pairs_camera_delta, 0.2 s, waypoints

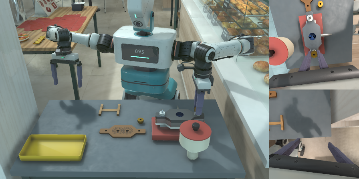R -354 -31 1402, -1 92 40, -97 -10 21, 128. L 268 85 1121, 2 85 52, 2 -52 85, 27. Base. Camera 788, -3 -85 -52

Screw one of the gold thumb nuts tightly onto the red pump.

L: position x=+0 y=+0 z=+0 rotation rx=+0.6 ry=+20.1 rz=+12.2 grip=-11 | base forward=+0 left=+0 turn_left=+0.0
